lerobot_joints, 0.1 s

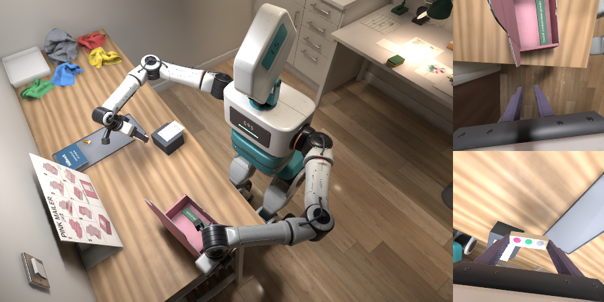R joints 114 58 -118 79 -77 109 0, 410 -457 130, -39 -13 -91, 30 -95 1, 97. L joints 98 35 -82 70 -88 104 -53, 560 246 180, 0 0 -100, -100 -2 0, 30. Torso joints 299. Base. Camera 701 454 1157, -41 -43 -81, -70 72 -3
{"right_j1.pos": 113.8, "right_j2.pos": 57.8, "right_j3.pos": -118.1, "right_j4.pos": 79.1, "right_j5.pos": -76.9, "right_j6.pos": 109.2, "right_j7.pos": 0.2, "right_grip.pos": 76, "left_j1.pos": 98.4, "left_j2.pos": 34.5, "left_j3.pos": -82.3, "left_j4.pos": 69.6, "left_j5.pos": -87.5, "left_j6.pos": 104.2, "left_j7.pos": -53.0, "left_grip.pos": 23, "t1.pos": 299.2, "forward.pos": 0.0, "left.pos": 0.0, "turn_left.pos": 0.0}

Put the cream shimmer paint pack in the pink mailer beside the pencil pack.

{"right_j1.pos": 114.7, "right_j2.pos": 51.3, "right_j3.pos": -117.4, "right_j4.pos": 88.4, "right_j5.pos": -77.5, "right_j6.pos": 107.1, "right_j7.pos": -7.2, "right_grip.pos": 73, "left_j1.pos": 98.4, "left_j2.pos": 34.6, "left_j3.pos": -82.3, "left_j4.pos": 69.7, "left_j5.pos": -87.6, "left_j6.pos": 104.1, "left_j7.pos": -53.0, "left_grip.pos": 23, "t1.pos": 299.6, "forward.pos": 0.0, "left.pos": 0.0, "turn_left.pos": 0.0}
